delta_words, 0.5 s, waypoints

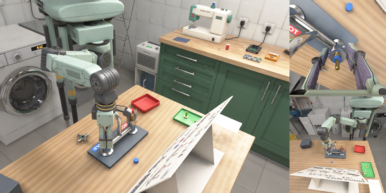R -103 593 587, -1 100 0, 2 0 -100, 47. Base. Camera 681, 3 56 83, 100 -6 0

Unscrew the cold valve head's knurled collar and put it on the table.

R left 4 up 1 near 6 cw 65 B500500500
